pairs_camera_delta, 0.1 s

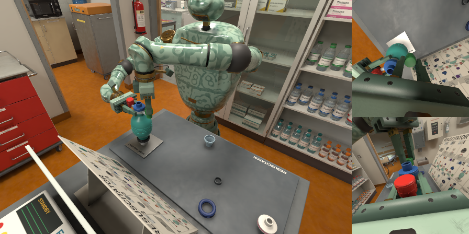R -153 -27 723, 76 41 -50, -64 46 -61, 38. L -103 -32 666, -1 80 60, 17 59 -79, 29. Base. Camera 625, 2 -79 -61

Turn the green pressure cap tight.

R: position x=+1 y=+0 z=+0 rotation rx=-0.1 ry=+0.0 rz=-0.1 grip=-5 | L: position x=+0 y=+0 z=+1 rotation rx=-0.1 ry=+21.3 rz=+15.8 grip=-1 | base forward=+0 left=+0 turn_left=+0.0
